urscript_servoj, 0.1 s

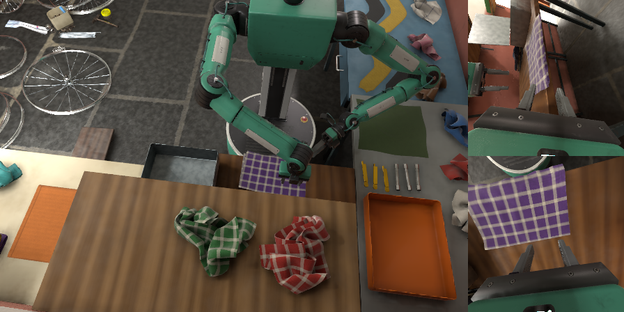R joints 96 2 -110 72 -78 73 -111, 631 75 102, 0 0 -100, 4 100 0, 52. L joints 5 64 -49 129 -6 -15 -39, 444 174 20, 65 -66 -37, -26 26 -93, 42. Torso joints 575. Base. Camera 1162 -67 1277, -46 -7 -88, -13 99 -1
servoj([1.6798, 0.0403, -1.9128, 1.2550, -1.3555, 1.2826, -1.9337]) # right
rq_move(135) # right
servoj([0.0951, 1.1244, -0.8608, 2.2509, -0.1041, -0.2560, -0.6725]) # left
rq_move(157) # left
set_torso([0.575])
set_base([0.000, 0.000, 0.0000])

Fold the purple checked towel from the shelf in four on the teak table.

servoj([1.6730, 0.0257, -1.9094, 1.2302, -1.3550, 1.2885, -1.9685]) # right
set_base([0.000, 0.000, 0.0001])
